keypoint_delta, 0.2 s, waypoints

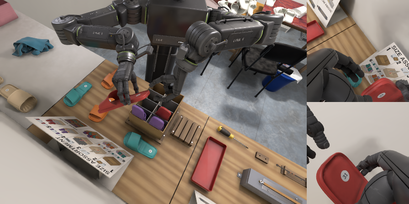R -23 461 291, 30 75 -59, -37 -48 -79, 67, tips 13 1 104, 20 80 106, 6 81 105, -8 35 47, -18 35 43. L 51 415 286, -82 58 3, -45 -66 60, 31, tips 13 -17 105, 20 -61 106, 5 -61 105, -8 -34 55, -18 -32 50. Base. Camera 1690, 9 86 51, 99 -11 0

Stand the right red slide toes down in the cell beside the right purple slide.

R500500500494493488504507510t500516500i500493501m500491500r500500500l501499501 L461520499511517492500497507t500494500i500509499m500505500r500500500l501500499 B500500500
